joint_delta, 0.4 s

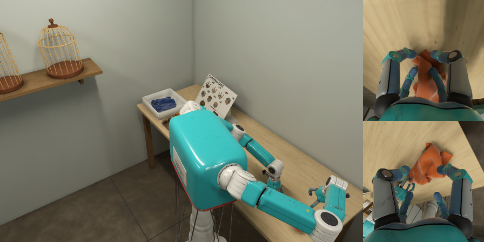R joints 58 69 -65 98 -86 62 21, 492 -297 215, 14 32 -94, -94 -25 -23, 70, tips 0 -41 123, 42 0 123, 0 42 123, -41 0 123. L joints 61 -2 -77 55 -122 70 120, 424 -69 31, 6 -8 -100, 64 77 -2, 41, tips 0 27 123, 27 0 123, 0 -27 123, -27 0 123. Torso joints 571. Base. Camera -418 -894 1353, 26 76 -59, 94 -34 -2

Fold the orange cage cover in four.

R473558530545553476533500i500500500m500500500r500500500 L505459501415521497446501t500500500i501500500m500499500r499500500 B500500500
